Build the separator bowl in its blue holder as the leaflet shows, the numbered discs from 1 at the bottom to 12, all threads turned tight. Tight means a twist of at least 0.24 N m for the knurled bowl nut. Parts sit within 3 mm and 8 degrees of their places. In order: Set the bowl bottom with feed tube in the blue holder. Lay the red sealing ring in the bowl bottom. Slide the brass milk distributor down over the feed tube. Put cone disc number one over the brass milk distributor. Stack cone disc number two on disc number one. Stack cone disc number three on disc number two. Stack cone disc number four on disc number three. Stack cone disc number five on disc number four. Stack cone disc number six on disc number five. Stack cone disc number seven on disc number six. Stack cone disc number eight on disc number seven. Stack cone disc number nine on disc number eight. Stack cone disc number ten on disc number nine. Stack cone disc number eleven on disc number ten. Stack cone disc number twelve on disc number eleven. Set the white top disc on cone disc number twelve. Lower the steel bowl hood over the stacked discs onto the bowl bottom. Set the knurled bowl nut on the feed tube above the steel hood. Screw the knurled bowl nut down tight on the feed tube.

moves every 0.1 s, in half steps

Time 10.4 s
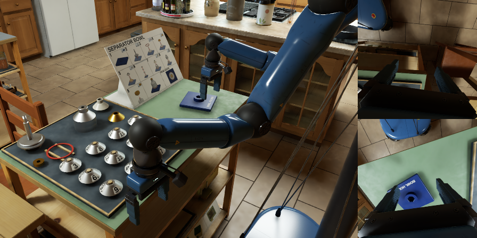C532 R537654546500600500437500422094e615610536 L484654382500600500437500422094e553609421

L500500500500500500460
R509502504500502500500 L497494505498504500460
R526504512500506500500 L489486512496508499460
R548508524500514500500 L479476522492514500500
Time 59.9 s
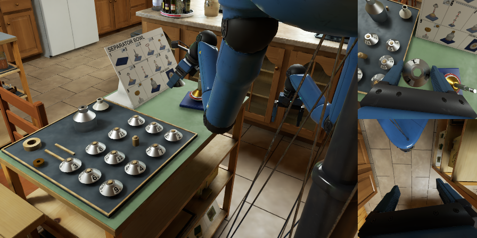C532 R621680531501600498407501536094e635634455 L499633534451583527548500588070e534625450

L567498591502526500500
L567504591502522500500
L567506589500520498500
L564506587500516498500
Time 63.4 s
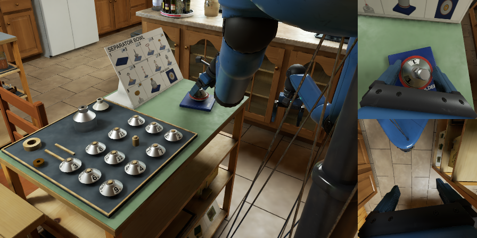C532 R621680531500600498407501536094e635634455 L524662569458583537566501575081e543612468

L515470485
L522452472
L521442457500498500500
L503454433500492500500
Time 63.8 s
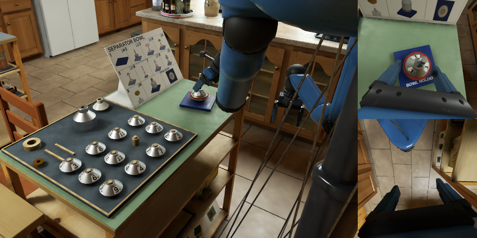C532 R621680531500600498407501536094e635634455 L528652564458583537566500575081e544616463

L483474415500488500500
L464496407500486500500
L454510407500484502500
L451516408500484502500
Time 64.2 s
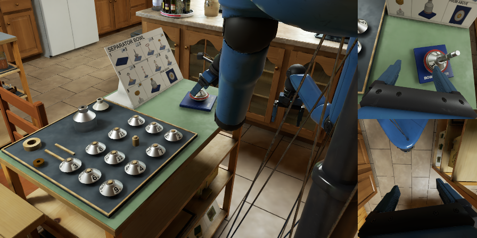C532 R621680531500600498407501536094e635634455 L523650544454583533558500581081e542625449

L451516410500484500500
L451516408498484500500
L453516409498486500500
L453516409500486500500
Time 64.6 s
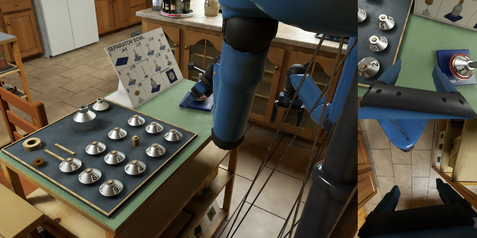C532 R621680531500600498407501536094e635634455 L512653524451583527549500587081e539631433

L451514408500484502500
L453514409500484502500
L455514411500486500500
L456514415500486500500
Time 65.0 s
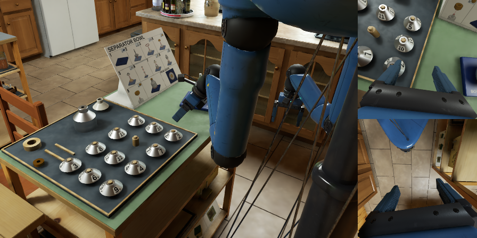C532 R621680531500600498407501536094e635634455 L502657504448583522539499592081e538634416

L461514423500486500500
L469510441498490500500
L479506461498494502500
L490502482500496502500
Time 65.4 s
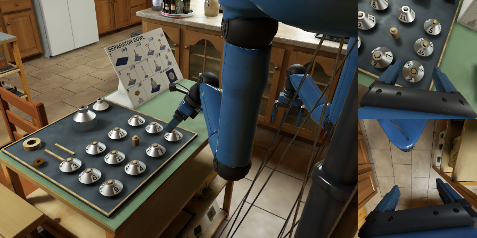C532 R621680531500600498407501536094e635634455 L495659491447583518532500595081e539634405

L497500493
hold
L500500500
hold
hold
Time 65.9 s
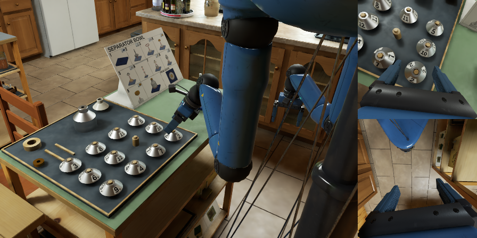C532 R621680531500600498407501536094e635634455 L495659490446583518531500595081e539634404

L500512500
L502526502
L502536500
L500540500
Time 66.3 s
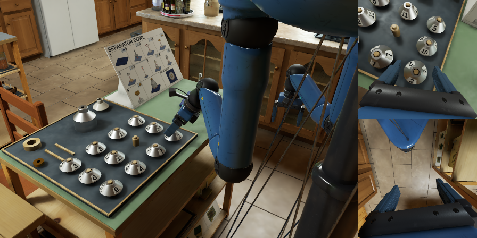C532 R621680531500600498407501536094e635634455 L495664490446583518531500595081e539634403

L500536500
L500528500500500498500
L500516500
hold
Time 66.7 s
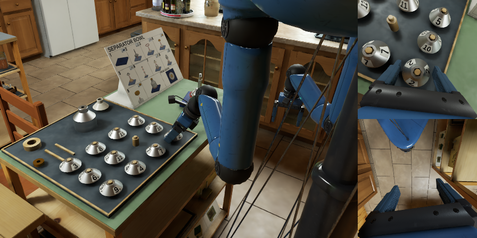C532 R621680531500600498407501536094e635634455 L495670490447583518531500595081e540634402

hold
L500500500500500500481
hold
hold
L500498500
